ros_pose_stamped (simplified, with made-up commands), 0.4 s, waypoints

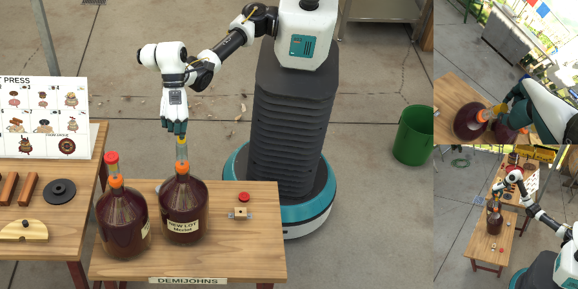R 649 -325 473, -1 0 -100, 96 27 -1, 10, tips 14 28 124, 15 63 125, 7 44 71, -10 40 63, -22 39 57. Base. Camera 1652 -68 1483, -69 -11 -72, -17 98 2
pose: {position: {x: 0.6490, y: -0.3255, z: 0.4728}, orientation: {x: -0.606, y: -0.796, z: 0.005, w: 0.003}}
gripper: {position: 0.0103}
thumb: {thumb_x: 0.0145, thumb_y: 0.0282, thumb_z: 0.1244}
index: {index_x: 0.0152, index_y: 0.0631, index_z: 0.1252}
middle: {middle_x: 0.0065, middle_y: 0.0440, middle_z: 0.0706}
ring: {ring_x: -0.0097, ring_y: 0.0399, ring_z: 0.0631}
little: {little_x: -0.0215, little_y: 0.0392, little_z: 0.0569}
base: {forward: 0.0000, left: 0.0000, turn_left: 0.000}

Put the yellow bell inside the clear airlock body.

pose: {position: {x: 0.6491, y: -0.3272, z: 0.4617}, orientation: {x: -0.606, y: -0.796, z: 0.007, w: 0.012}}
gripper: {position: 0.0000}
thumb: {thumb_x: 0.0147, thumb_y: 0.0316, thumb_z: 0.1238}
index: {index_x: 0.0153, index_y: 0.0609, index_z: 0.1247}
middle: {middle_x: 0.0064, middle_y: 0.0439, middle_z: 0.0704}
ring: {ring_x: -0.0098, ring_y: 0.0400, ring_z: 0.0636}
little: {little_x: -0.0213, little_y: 0.0392, little_z: 0.0572}
base: {forward: 0.0000, left: 0.0001, turn_left: 0.000}
